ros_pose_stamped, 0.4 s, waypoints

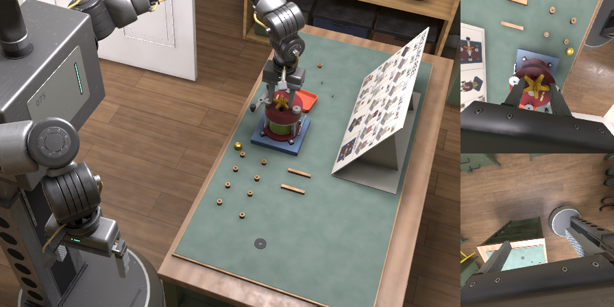R 440 -371 459, 0 0 -100, -99 -10 0, 110. L 548 430 183, 0 0 -100, -100 -2 0, 47. Base. Camera 868 -813 1418, -23 61 -76, 93 37 2
right_pose: {position: {x: 0.4400, y: -0.3707, z: 0.4586}, orientation: {x: 0.743, y: -0.669, z: 0.001, w: 0.001}}
right_gripper: {position: 0.1100}
left_pose: {position: {x: 0.5482, y: 0.4299, z: 0.1826}, orientation: {x: -0.714, y: 0.701, z: 0.002, w: 0.001}}
left_gripper: {position: 0.0467}
base: {forward: 0.0000, left: 0.0000, turn_left: 0.000}

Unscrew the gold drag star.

right_pose: {position: {x: 0.4407, y: -0.3706, z: 0.4581}, orientation: {x: 0.746, y: -0.666, z: 0.001, w: 0.000}}
left_pose: {position: {x: 0.5502, y: 0.4269, z: 0.1825}, orientation: {x: -0.959, y: 0.283, z: 0.002, w: 0.000}}
left_gripper: {position: 0.0386}
base: {forward: -0.0001, left: 0.0000, turn_left: 0.000}
